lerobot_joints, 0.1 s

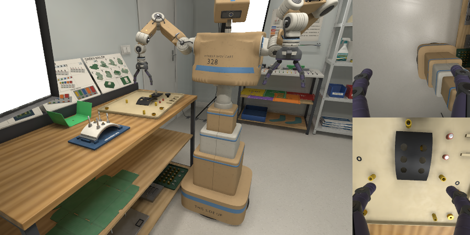R joints 27 131 -55 124 -51 18 7, 136 -568 163, 0 0 -100, -10 100 0, 118, tips 0 -68 146, 0 67 147. L joints 143 35 -134 99 -75 39 -126, 387 331 286, 0 0 -100, 0 -100 0, 126, tips 0 75 146, 0 -74 147. Torso joints 500. Base. Camera 1354 291 485, -83 -41 -38, -43 90 -2
{"right_j1.pos": 26.7, "right_j2.pos": 130.7, "right_j3.pos": -55.3, "right_j4.pos": 124.1, "right_j5.pos": -51.1, "right_j6.pos": 17.9, "right_j7.pos": 7.0, "right_grip.pos": 94, "right_thumb_x.pos": 0.0, "right_thumb_y.pos": -67.6, "right_thumb_z.pos": 146.3, "right_index_x.pos": 0.0, "right_index_y.pos": 67.3, "right_index_z.pos": 146.8, "left_j1.pos": 143.3, "left_j2.pos": 34.5, "left_j3.pos": -133.8, "left_j4.pos": 99.5, "left_j5.pos": -74.6, "left_j6.pos": 38.8, "left_j7.pos": -126.1, "left_grip.pos": 100, "left_thumb_x.pos": 0.0, "left_thumb_y.pos": 74.6, "left_thumb_z.pos": 146.0, "left_index_x.pos": 0.0, "left_index_y.pos": -74.0, "left_index_z.pos": 146.6, "t1.pos": 499.7, "forward.pos": 0.0, "left.pos": 0.0, "turn_left.pos": 0.0}

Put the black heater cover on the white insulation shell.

{"right_j1.pos": 26.5, "right_j2.pos": 130.6, "right_j3.pos": -55.1, "right_j4.pos": 124.1, "right_j5.pos": -51.2, "right_j6.pos": 17.9, "right_j7.pos": 7.0, "right_grip.pos": 94, "right_thumb_x.pos": 0.0, "right_thumb_y.pos": -67.5, "right_thumb_z.pos": 146.3, "right_index_x.pos": 0.0, "right_index_y.pos": 67.4, "right_index_z.pos": 146.9, "left_j1.pos": 143.3, "left_j2.pos": 34.4, "left_j3.pos": -133.8, "left_j4.pos": 99.3, "left_j5.pos": -74.6, "left_j6.pos": 38.8, "left_j7.pos": -126.2, "left_grip.pos": 100, "left_thumb_x.pos": 0.0, "left_thumb_y.pos": 74.6, "left_thumb_z.pos": 146.0, "left_index_x.pos": 0.0, "left_index_y.pos": -74.0, "left_index_z.pos": 146.6, "t1.pos": 499.7, "forward.pos": -26.7, "left.pos": -0.2, "turn_left.pos": 0.0}
